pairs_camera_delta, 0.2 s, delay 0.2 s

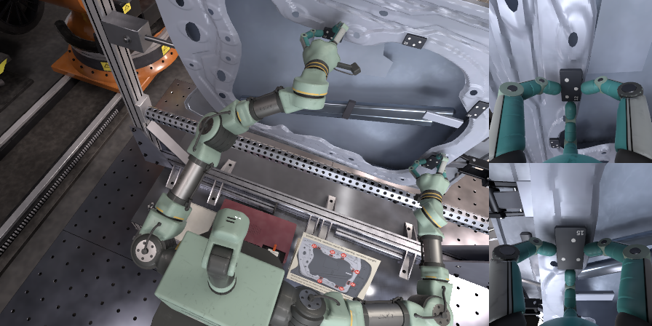R 669 -11 1081, 37 -77 52, -78 -56 -28, 45, tips 0 -31 132, 26 15 132, -26 14 132. L 229 -350 828, 34 -79 50, 44 61 66, 32, tips 0 26 133, 21 -12 133, -19 -11 132. Base. Camera 2155, 4 -53 -85

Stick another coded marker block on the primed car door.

R: position x=+0 y=+0 z=+0 rotation rx=+0.0 ry=-0.2 rz=-0.1 grip=-15 thumb thumb_x=+0 thumb_y=+4 thumb_z=-2 index index_x=-3 index_y=-3 index_z=-2 middle middle_x=+1 middle_y=-1 middle_z=-1 | L: position x=+6 y=-14 z=+9 rotation rx=-0.3 ry=-0.4 rz=-0.1 grip=-14 thumb thumb_x=+0 thumb_y=-4 thumb_z=-2 index index_x=-5 index_y=+5 index_z=-3 middle middle_x=+1 middle_y=+1 middle_z=-1
